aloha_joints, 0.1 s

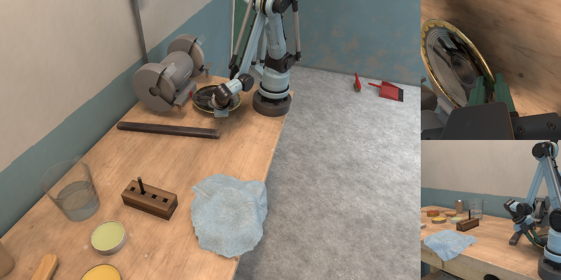R joints -21 25 158 -29 113 -145, 238 -12 33, -21 -56 -80, 28 75 -60, 16. Camera 616 798 713, -28 -67 -68, -92 39 -1
[-0.367, 0.441, 2.752, -0.512, 1.975, -2.530, 0.17]

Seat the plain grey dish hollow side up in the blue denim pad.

[-0.359, 0.374, 2.701, -0.490, 1.954, -2.527, 0.01]
